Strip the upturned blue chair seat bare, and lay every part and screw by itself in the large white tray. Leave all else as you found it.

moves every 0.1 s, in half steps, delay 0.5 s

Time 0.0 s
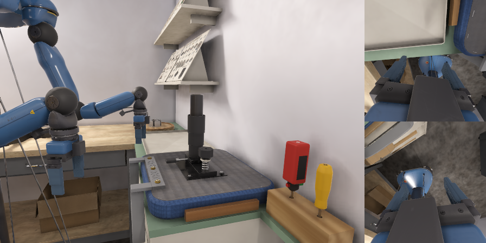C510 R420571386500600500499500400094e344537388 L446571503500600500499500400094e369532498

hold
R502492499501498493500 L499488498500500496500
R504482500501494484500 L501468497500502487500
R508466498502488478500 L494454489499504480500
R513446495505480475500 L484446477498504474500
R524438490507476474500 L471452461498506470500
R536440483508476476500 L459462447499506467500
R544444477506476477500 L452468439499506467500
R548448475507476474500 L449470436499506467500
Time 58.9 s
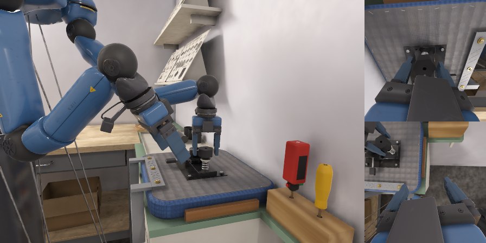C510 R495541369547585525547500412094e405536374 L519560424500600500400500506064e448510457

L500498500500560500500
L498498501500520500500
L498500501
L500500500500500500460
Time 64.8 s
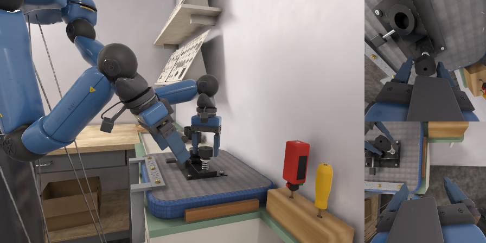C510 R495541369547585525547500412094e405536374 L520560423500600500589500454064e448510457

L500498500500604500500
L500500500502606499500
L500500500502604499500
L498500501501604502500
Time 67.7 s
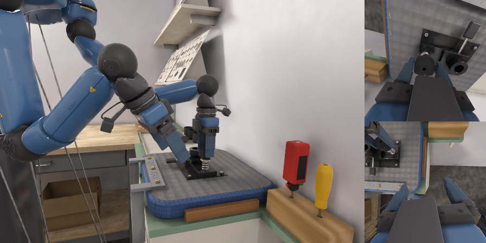C510 R495541369547585525547500412094e405536374 L520560423500600500467500594052e447510457

L498500501500404500500
L499500503500396500500
L499500503500396500500
L499500503500396500500
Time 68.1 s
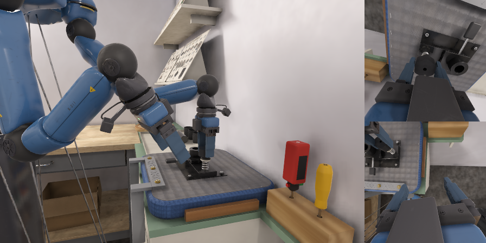C510 R495541369547585525547500412094e405536373 L520560423500600500464500593051e448510457

L499500503500396500500
L499500503500394500500
L497500504500394500500
L497500504500396500500
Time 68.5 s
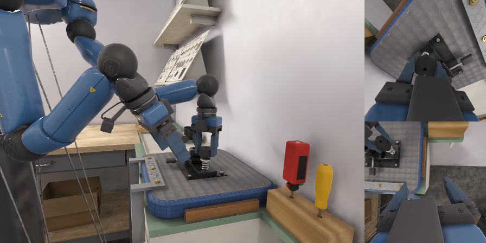C510 R495541369547585525547500412094e405536374 L520560423500600500412500547051e448510457

L497500504500394500500
L496500502500394500500
L496500502500396500500
L496500502499396498500
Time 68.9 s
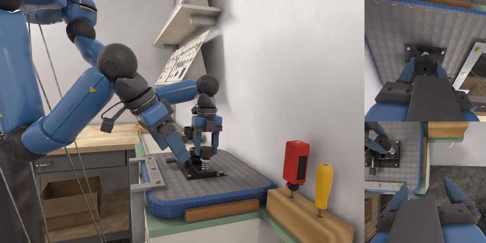C510 R495541369547585525547500412094e405536374 L520560423500600500405500469051e448510457

L496500502499396498500
L496500502500396500500
L496500502500394500500
L496500502499394498500
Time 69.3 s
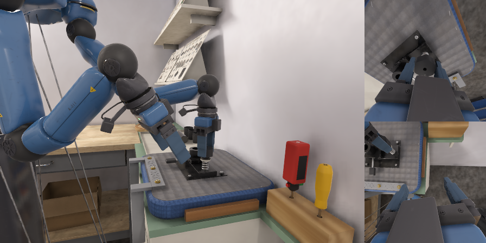C510 R495541369547585525547500412094e405536374 L520560423500600500457500410051e448510457

L496500502499396498500
L496500502500396500500
L498500501500394500500
L498500501499394498500
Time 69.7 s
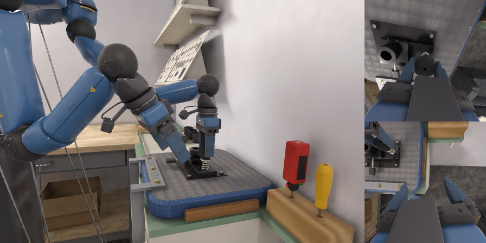C510 R495541369547585525547500412094e405536374 L520560423500600500535500406051e448510457

L498500501499396498500
L498500501500396500500
L498498501500396500500
L498498501499396498500
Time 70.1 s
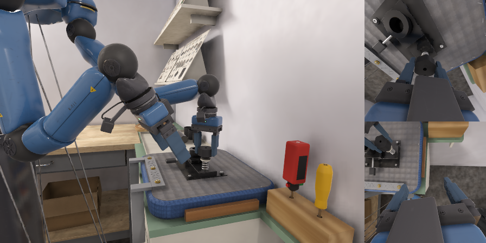C510 R495541369547585525547500412094e405536374 L520560423500600500592500460051e448510457

L498500501500420500500
L498500501502462499500
hold
hold
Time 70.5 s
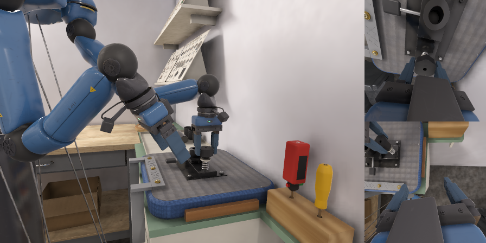C510 R495541369547585525547500412094e405536374 L520560423500600500592500539051e448510457

L498500501502500499513
hold
hold
hold
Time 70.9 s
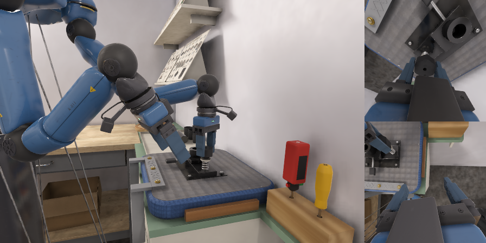C510 R495541369547585525547500412094e405536374 L520560423500600500565500576051e448510457

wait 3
L500498500
L500498500500508500500
L500498500500546500500
L500498500500584500500
L500500500500600500500
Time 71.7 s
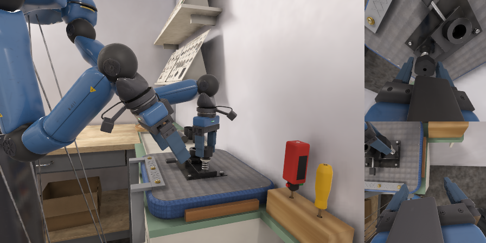C510 R495541369547585525547500412094e405536374 L519560424500600500564500577064e448510457

L500500500500604500500
L500500500500604500500
L500500500500604500500
L500500500500604500500
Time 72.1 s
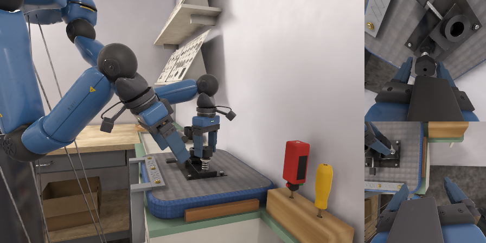C510 R495541369547585525547500412094e405536374 L519560424500600500575500566064e447510457

L500498500500606500500
L500498500500606500500
L498500501500604500500
L498500501501604502500
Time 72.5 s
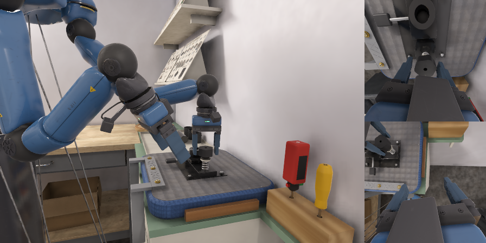C510 R495541369547585525547500412094e405536374 L520560423500600500600500493064e447510457

L500498500503604501500
L500498500500604500500
L500500500500604500500
L500500500500604500500
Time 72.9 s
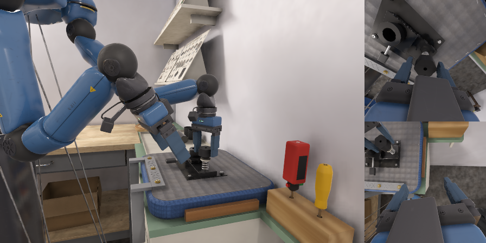C510 R495541369547585525547500412094e405536374 L520560423500600500571500430064e447510457

L500500500500604500500
L498500501500604500500
L498500501500606500500
L500498500500606500500
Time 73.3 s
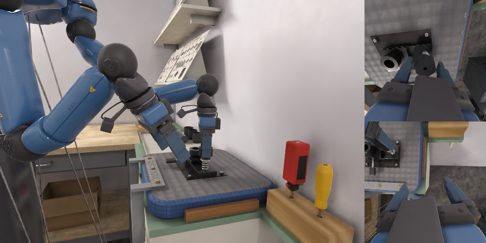C510 R495541369547585525547500412094e405536374 L520560423500600500489500401064e448510457

L500498500500604500500
L500500500500604500500
L500500500502604499500
L500498500502604499500
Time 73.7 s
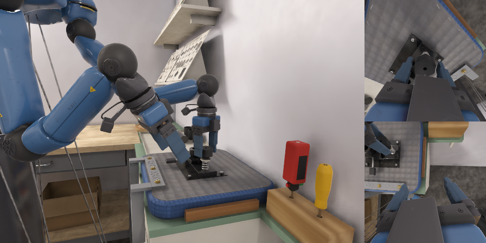C510 R495541369547585525547500412094e405536374 L519560424500600500421500439064e448510457

L500498500500604500500
L500500500500604500500
L498500501500598500500
L498500501500560500500
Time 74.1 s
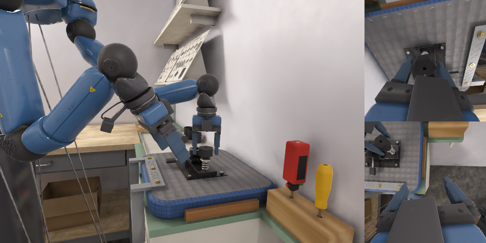C510 R495541369547585525547500412094e405536374 L520560424500600500401500516064e448510457

L500500500500520500500
hold
L500498500500498500460
L500498500500498500460
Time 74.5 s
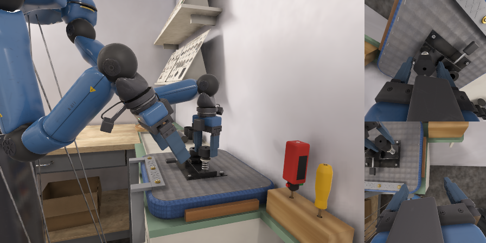C510 R495541369547585525547500412094e405536374 L520560424500600500442500582064e448510457

L500498500500500500460
L500500500500500500460
L498500501500500500460
L498500501500500500490
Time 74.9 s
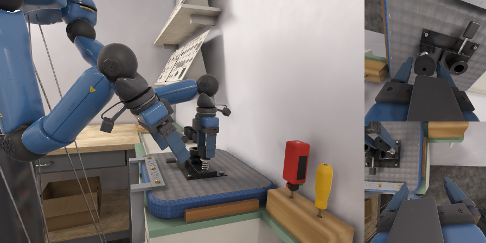C510 R495541369547585525547500412094e405536374 L520560424500600500467500594064e448510457

L498500501500492500490
L498500501500454500490
L498500501500416500500
L498500501500400500500
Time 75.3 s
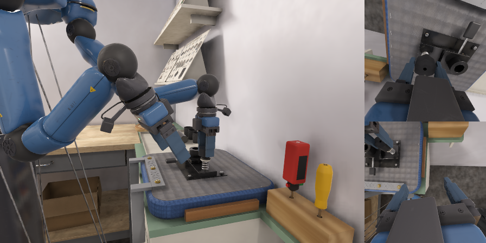C510 R495541369547585525547500412094e405536374 L520560423500600500466500594051e448510457

L499500503500396500500
L499500503500396500500
L499500503500396500500
L498500501500394500500
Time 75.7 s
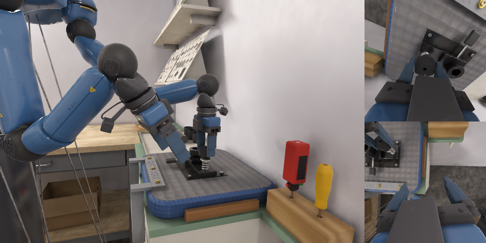C510 R495541369547585525547500412094e405536374 L520560423500600500445500583051e448510457

L498500501500394500500
L498500501500396500500
L496500502499396498500
L496500502499396498500
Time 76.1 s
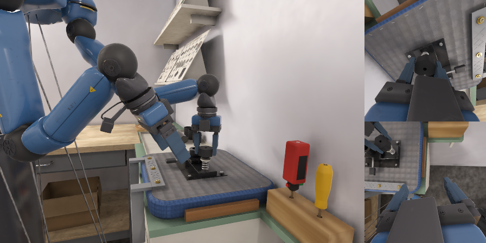C510 R495541369547585525547500412094e405536374 L520560423500600500402500519051e448510457

L496500502500394500500
L496500502500394500500
L496500502500396500500
L496500502500396500500
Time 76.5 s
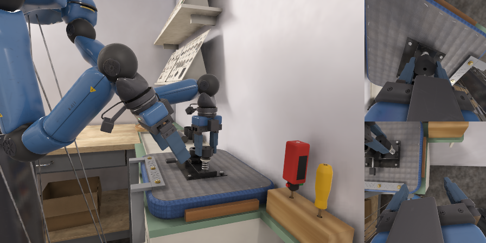C510 R495541369547585525547500412094e405536374 L520559423500600500418500442051e448510457

L496500502500396500500
L496500502500396500500
L498500501500396500500
L498500501500396500500
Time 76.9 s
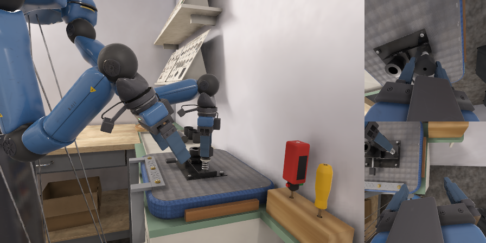C510 R495541369547585525547500412094e405536374 L520559423500600500486500401051e448510457

L498500501500394500500
L498500501500394500500
L498500501500396500500
L498500501500396500500
